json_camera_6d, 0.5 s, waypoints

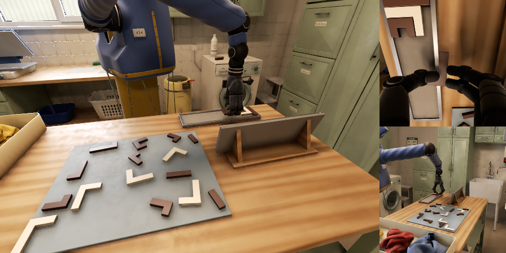R 190 -67 815, 1 86 52, 12 51 -85, 12, tips 0 -18 159, 15 16 160, -15 16 160. Camera 430, -1 -86 -52
{"arm": {"position": [0.190, -0.067, 0.815], "rotation": [0.993, -0.064, 0.097, 0.116, 0.512, -0.851], "gripper": 0.012, "thumb": [0.000, -0.018, 0.159], "index": [0.015, 0.016, 0.160], "middle": [-0.015, 0.016, 0.160]}}

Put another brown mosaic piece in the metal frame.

{"arm": {"position": [0.271, -0.078, 0.862], "rotation": [0.978, -0.119, 0.172, 0.209, 0.503, -0.839], "gripper": 0.000, "thumb": [0.000, -0.013, 0.156], "index": [0.015, 0.013, 0.159], "middle": [-0.015, 0.012, 0.158]}}
